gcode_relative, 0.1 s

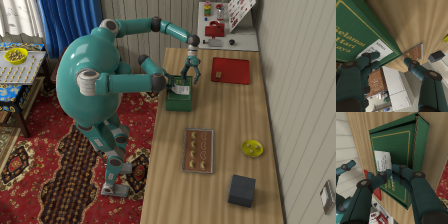R 413 84 114, 67 -2 -74, -74 0 -67, 0, tips 0 -7 145, 12 5 146, -12 6 146. L 521 98 143, -4 -61 -79, 79 -50 34, 53, tips 0 36 146, 12 -34 147, -12 -34 147. Base. Camera 506 -1560 1573, -5 70 -71, 100 7 0

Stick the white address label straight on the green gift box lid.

T2 G91 G1 X-0.4 Y-9.3 Z-3.5 A0.0 B0.0 C0.0 S52.3
